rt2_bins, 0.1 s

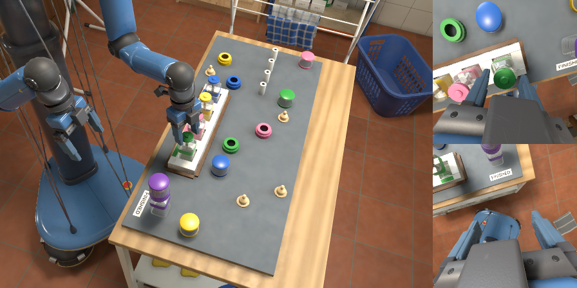R 375 -55 1081, 28 16 -95, 48 -88 0, 94. L 445 222 984, 14 1 -99, 10 -99 0, 54. Base. Camera 1055 -232 1950, -44 42 -80, 62 78 7

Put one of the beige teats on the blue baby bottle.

0 128 128 128 128 128 128 0 128 130 134 128 128 128 108 128 128 128
